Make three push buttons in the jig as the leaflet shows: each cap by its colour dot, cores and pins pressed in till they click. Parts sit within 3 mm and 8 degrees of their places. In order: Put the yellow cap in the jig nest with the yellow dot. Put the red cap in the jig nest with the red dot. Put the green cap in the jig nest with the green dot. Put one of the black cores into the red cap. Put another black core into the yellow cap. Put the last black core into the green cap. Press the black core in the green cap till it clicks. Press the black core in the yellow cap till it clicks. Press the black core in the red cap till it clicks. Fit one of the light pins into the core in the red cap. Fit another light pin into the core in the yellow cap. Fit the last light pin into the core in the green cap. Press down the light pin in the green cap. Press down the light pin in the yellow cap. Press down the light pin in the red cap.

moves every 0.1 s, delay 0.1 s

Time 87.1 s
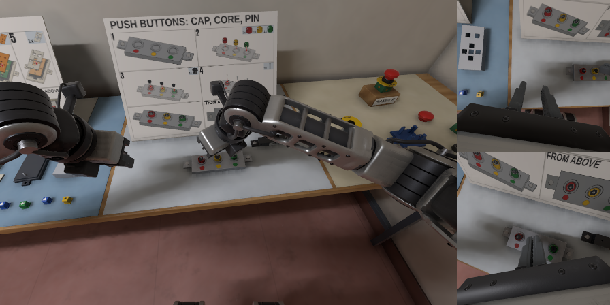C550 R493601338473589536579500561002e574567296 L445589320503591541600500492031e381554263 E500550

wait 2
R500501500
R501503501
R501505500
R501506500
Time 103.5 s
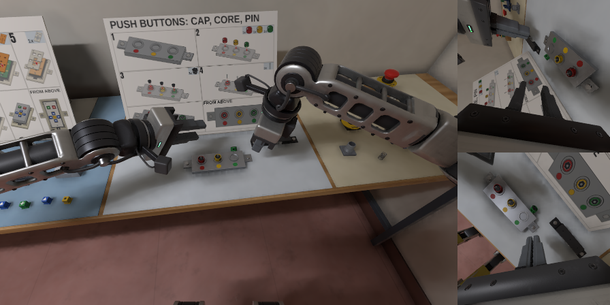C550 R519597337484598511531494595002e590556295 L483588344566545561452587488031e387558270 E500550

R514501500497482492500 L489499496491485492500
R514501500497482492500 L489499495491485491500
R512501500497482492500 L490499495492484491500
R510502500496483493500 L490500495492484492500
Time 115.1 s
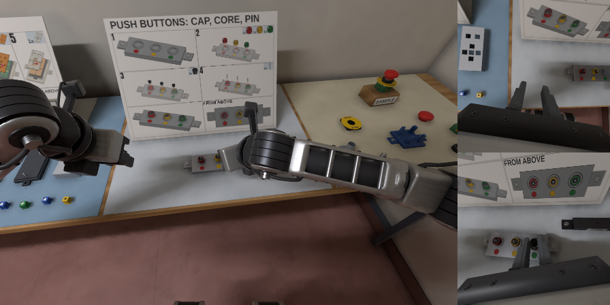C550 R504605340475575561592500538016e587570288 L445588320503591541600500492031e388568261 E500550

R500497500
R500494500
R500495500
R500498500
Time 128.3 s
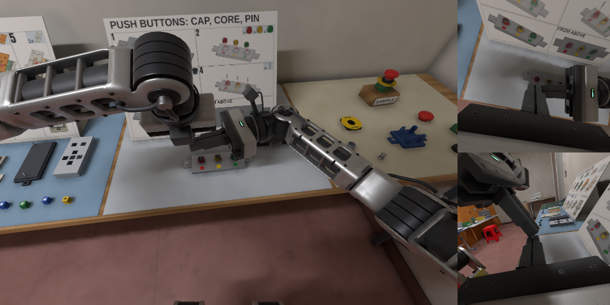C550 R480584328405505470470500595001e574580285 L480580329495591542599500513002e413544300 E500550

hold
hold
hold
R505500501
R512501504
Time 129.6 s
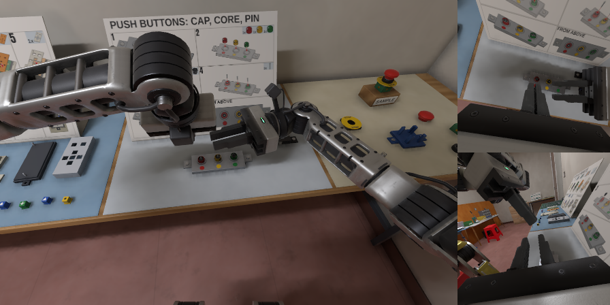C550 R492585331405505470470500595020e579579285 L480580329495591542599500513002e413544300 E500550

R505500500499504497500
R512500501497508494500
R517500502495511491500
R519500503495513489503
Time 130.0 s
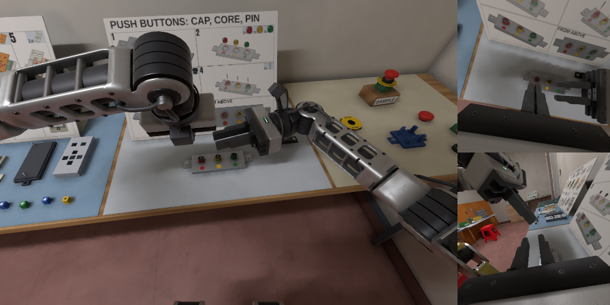C550 R494585332403509476476503597020e584578283 L480580329495591542599500513002e413544300 E500550

R520500503495514489500
R521500502494514489500
R521500502494514489500
R521500502494514489500
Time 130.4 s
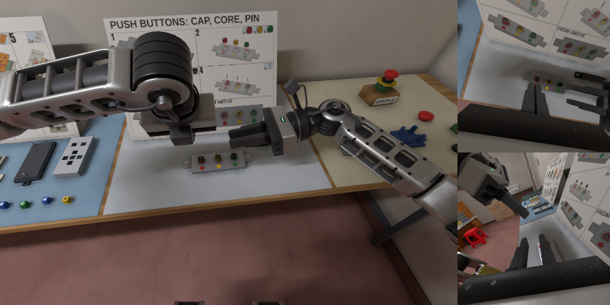C550 R503585333403523494497513599023e597574277 L480580329495591542599500513002e413544300 E500550

R521500502495513490500
R521500502495513489500 L501500500500501500500
R522500502494514489500 L506503501500505500500
R522500502494514489503 L512507502500510500500
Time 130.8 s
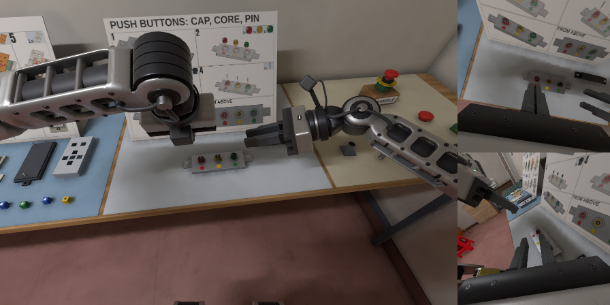C550 R512585334409539511520520596023e608567272 L480580329495591542599500513002e413544300 E500550

R522500501494514489500 L518511504500514500500
R523500501494514489500 L521513504500516500500
R523500501494514489500 L523515504500517500500
R523500501494514489500 L524518504500517500500
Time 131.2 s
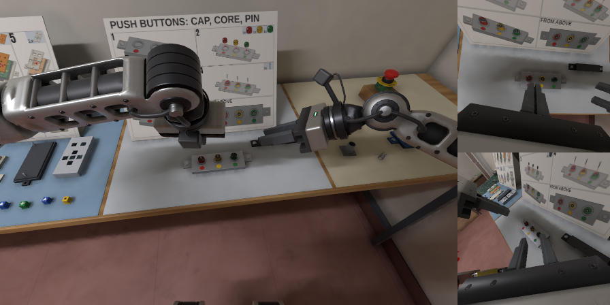C550 R523585334422556527545522586026e617555269 L488585331504591542600500491002e416546301 E500550

R523500501495514489500 L525524504500517500500
R524500501495514489500 L526528505501516500500
R524500501494514489500 L523525504500513499500
R523500500494514489503 L517519503500509499500
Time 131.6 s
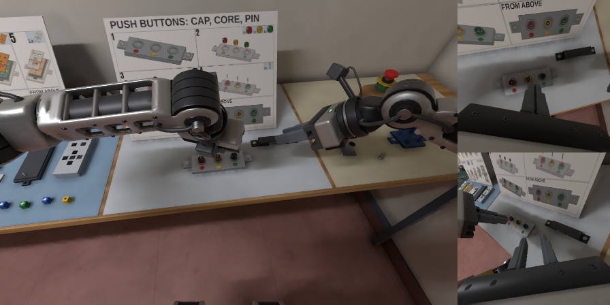C550 R531585335437569535563520575026e620551267 L498594333512591540595501470002e420549302 E500550

R523500500494514489500e503487502 L509510502
R524499500494514489500e502488503 L502503501500501500500
R525498500494514489500e502492502 L500500500
R524499499495514489500e500496503
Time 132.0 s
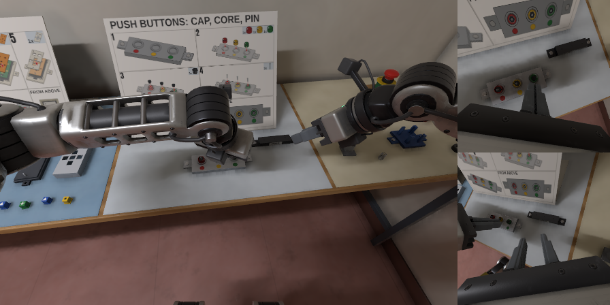C550 R542585335457581540580514558029e621546267 L503599334516591539592500462002e422552302 E500550

R524499499495514489500
R523499499494513490500
R518499499495510492500
R513500499497507494500
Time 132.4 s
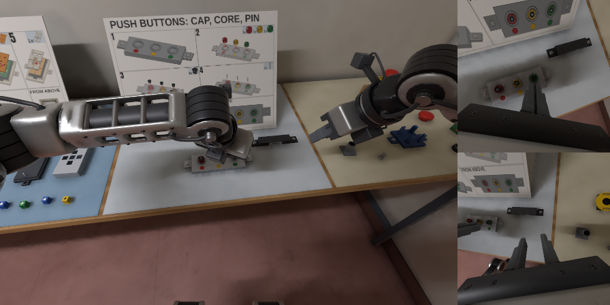C550 R553584334480590539592504538029e621544269 L503599334516591539592500462002e422552302 E500550

R507500500499504496500
R502500500
hold
hold
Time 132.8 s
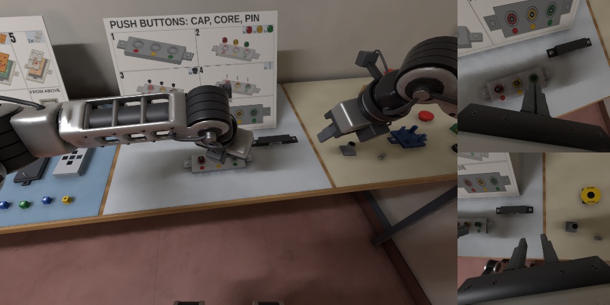C550 R556584334487591539594500533029e620543270 L503599334516591539592500462002e422552302 E500550

L502501506
L504503512
R500500500 L506504515
L505504513
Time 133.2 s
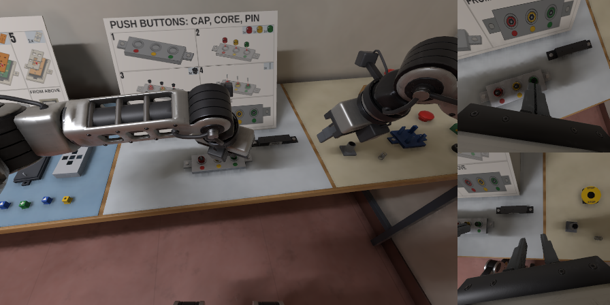C550 R556584334487591539594500533029e620543270 L504600337516591539592500462002e424552302 E500550

L503504508
L502505504
hold
hold
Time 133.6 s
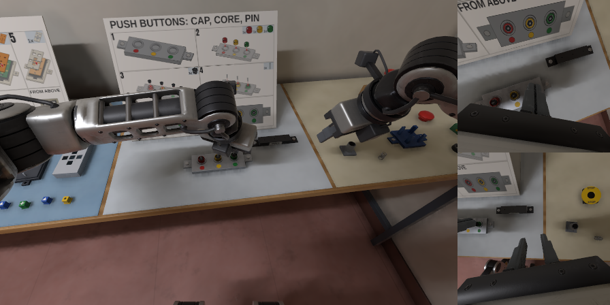C550 R556584334487591539594500533029e620543270 L505601340516591539592500462002e426552303 E500550

hold
L499501499
L499502499
hold
hold
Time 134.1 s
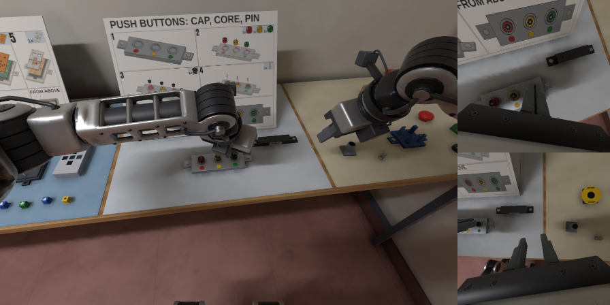C550 R556584334487591539594500533029e620543270 L505602340516591539592500462002e426553302 E500550

hold
L500501500
L500502501
L500503501
L501503500
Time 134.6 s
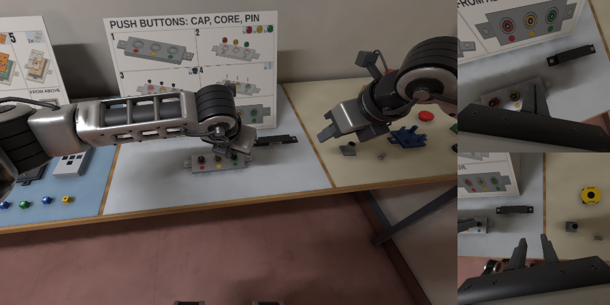C550 R556584334487591539594500533029e620543270 L505603340516591539592500462002e426553302 E500550

hold
hold
hold
L500503500
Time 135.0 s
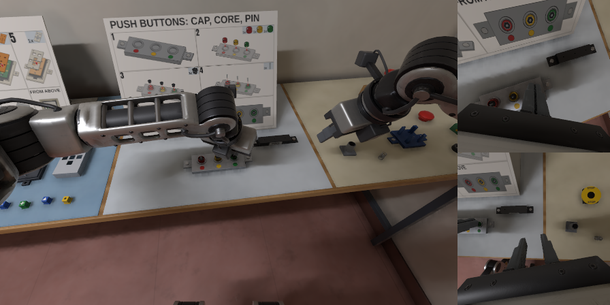C550 R556584334487591539594500533029e620543270 L505603340516591539592500462002e426553302 E500550

L500505500
L500507500
L500507500
L500505500
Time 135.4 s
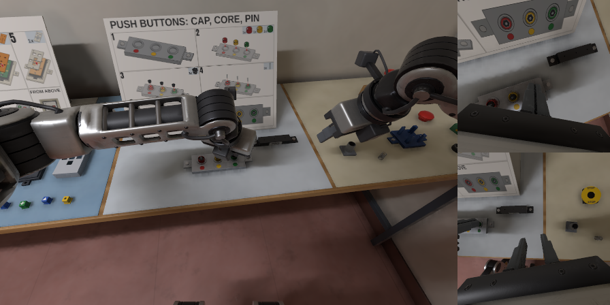C550 R556584334487591539594500533029e620543270 L505604340516591539592500462002e426554302 E500550

hold
L500502500
L500500500
hold
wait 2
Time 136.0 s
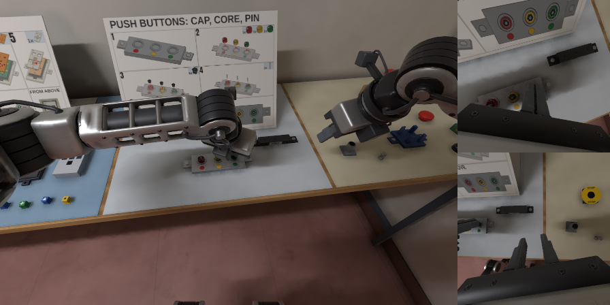C550 R556584334487591539594500533029e620543270 L505604340516591539592500462002e426554302 E500550

L500500500500500500513
hold
hold
hold
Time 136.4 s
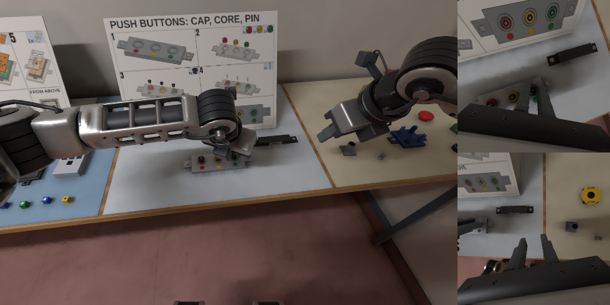C550 R556584334487591539594500533029e620543270 L505604340516591539592500462015e426554302 E500550

L499497500
L500491500
L501489500499500500497
L502493499497501501500
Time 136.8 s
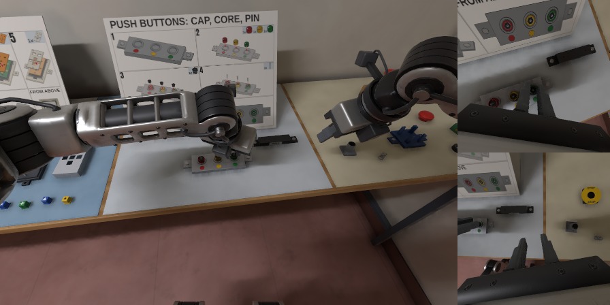C550 R556584334487591539594500533029e620543270 L505602340516591539592500462015e426553302 E500550

L502498498495501503495
L502501497492500504500
L502501497491500504495
L501501498492500503500
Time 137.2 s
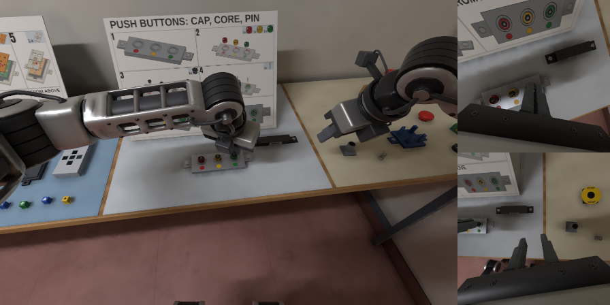C550 R556584334487591539594500533029e620543270 L506601339512595530592500461000e429551304 E500550

L501500499495500502500
L500500500
hold
hold
hold
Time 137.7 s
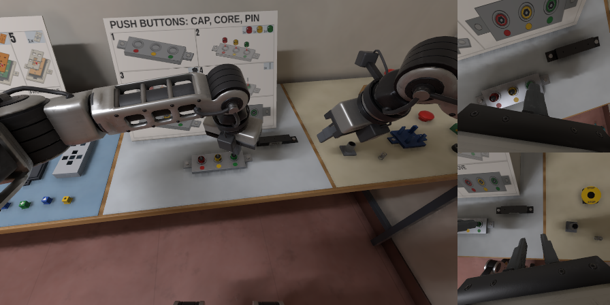C550 R556584334487591539594500533029e620543270 L506601339510596524592500461000e431551305 E500550

hold
L500501500
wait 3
L500506500
L500511500
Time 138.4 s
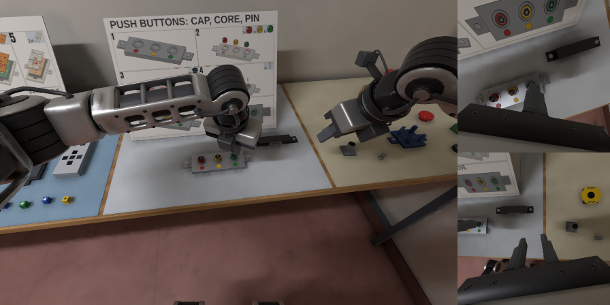C550 R556584334487591539594500533029e620543270 L506602339510596524592500461000e431551305 E500550

L500512500499500500500
L500510500
hold
L499508499
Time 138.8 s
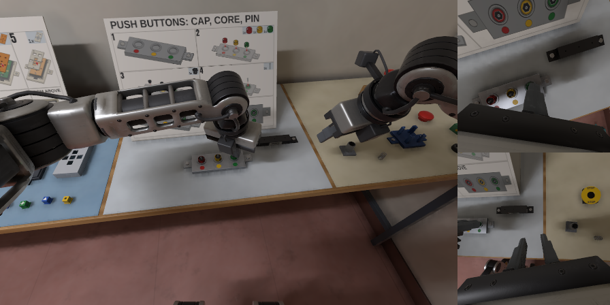C550 R556584334487591539594500533029e620543270 L506604339510596524592500461000e432552305 E500550

L499499499
L497491500
L488489499
L478492497
